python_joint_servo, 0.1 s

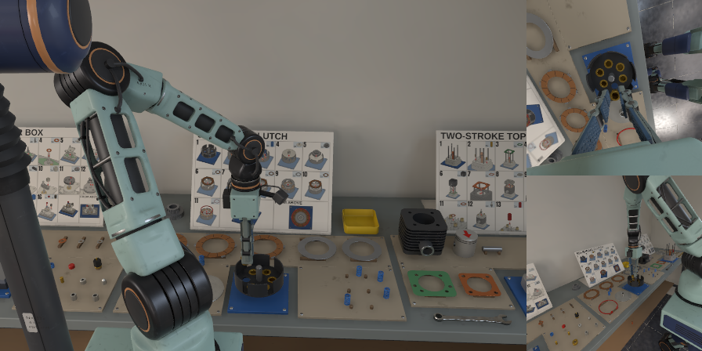R joints -46 35 -72 126 45 52 36, 396 -84 121, 0 1 -100, -100 -1 0, 21. Torso joints 363. Base. Camera -544 -196 824, 88 7 -47, 7 -100 -2
arm.servo_j([-0.802, 0.617, -1.256, 2.191, 0.785, 0.905, 0.621])
arm.gripper.move(0.021)
torso.move(0.363)
base.move(0.000, 0.000, 0.000)

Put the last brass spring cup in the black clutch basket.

arm.servo_j([-0.747, 0.656, -1.176, 2.206, 0.843, 0.851, 0.583])
arm.gripper.move(0.018)
